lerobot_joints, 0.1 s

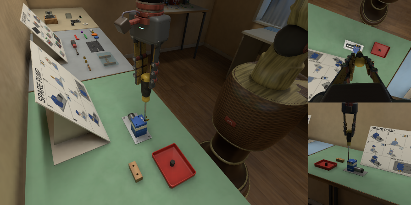R joints 11 11 26 82 1 60 151, 619 -115 263, 1 1 -100, -30 95 0, 31. Torso joints 257. Camera 835 240 533, -44 -62 -66, -85 53 6
{"j1.pos": 11.3, "j2.pos": 11.2, "j3.pos": 26.2, "j4.pos": 82.0, "j5.pos": 0.5, "j6.pos": 59.9, "j7.pos": 150.9, "grip.pos": 23, "t1.pos": 256.9}

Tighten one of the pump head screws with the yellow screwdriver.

{"j1.pos": 11.4, "j2.pos": 11.5, "j3.pos": 25.8, "j4.pos": 81.5, "j5.pos": 0.7, "j6.pos": 61.1, "j7.pos": 140.2, "grip.pos": 1, "t1.pos": 256.9}
